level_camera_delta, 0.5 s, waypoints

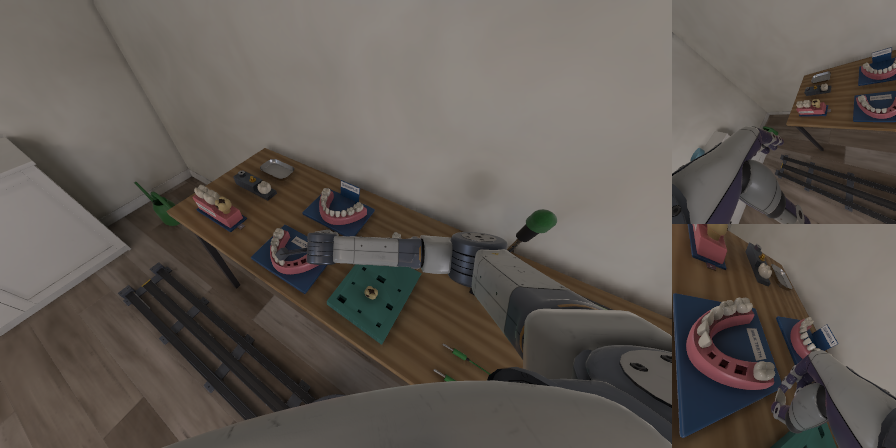R -40 648 415, 10 100 1, -11 0 99, 4, tips 15 32 124, 16 59 125, 7 44 65, -10 42 57, -22 41 52. L -510 246 151, 0 100 0, 19 0 -98, 96, tips 15 12 123, 21 -106 124, 4 -106 125, -13 -107 122, -28 -104 102. Base. Head -11 50. Camera 744, 0 76 65, 100 0 0

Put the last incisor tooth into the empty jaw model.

R460480500507561541496t501507498i501494498m500500501r500500500l501499501 L500500500 B500500500 E501500
